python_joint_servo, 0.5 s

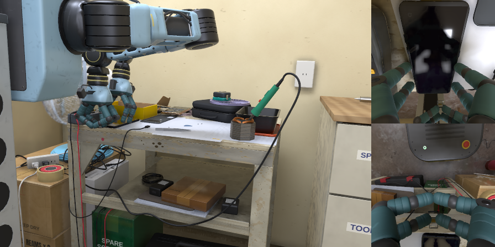R joints 96 35 -107 131 89 -76 8, 291 -78 625, -8 0 -100, 6 100 -1, 0, tips 19 -6 108, 19 7 109, -19 11 109, -19 -10 109. L joints 88 -3 -97 66 -76 89 -30, 424 -74 640, -25 1 -97, -13 -99 2, 67, tips 18 41 131, 19 -42 131, -19 -40 132, -19 40 131. Torso joints 416. Base. Camera -550 -558 841, 95 24 -19, 25 -97 3
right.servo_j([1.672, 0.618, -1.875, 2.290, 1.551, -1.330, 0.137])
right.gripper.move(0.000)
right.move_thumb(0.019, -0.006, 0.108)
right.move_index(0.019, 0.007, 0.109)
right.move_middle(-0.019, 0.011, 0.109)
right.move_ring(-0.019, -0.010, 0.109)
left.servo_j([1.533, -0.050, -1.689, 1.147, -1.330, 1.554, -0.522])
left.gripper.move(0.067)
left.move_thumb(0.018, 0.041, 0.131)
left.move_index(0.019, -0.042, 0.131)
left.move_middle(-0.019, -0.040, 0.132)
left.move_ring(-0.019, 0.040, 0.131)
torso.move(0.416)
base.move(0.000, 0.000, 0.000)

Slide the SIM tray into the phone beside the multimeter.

right.servo_j([1.633, 0.481, -1.841, 2.137, 1.560, -1.319, 0.208])
right.move_index(0.019, 0.005, 0.108)
right.move_middle(-0.019, 0.007, 0.107)
right.move_ring(-0.019, -0.007, 0.107)
left.servo_j([1.525, -0.066, -1.699, 1.122, -1.330, 1.564, -0.528])
left.gripper.move(0.052)
left.move_thumb(0.019, 0.041, 0.131)
left.move_index(0.019, -0.037, 0.132)
left.move_middle(-0.019, -0.041, 0.132)
left.move_ring(-0.019, 0.041, 0.132)
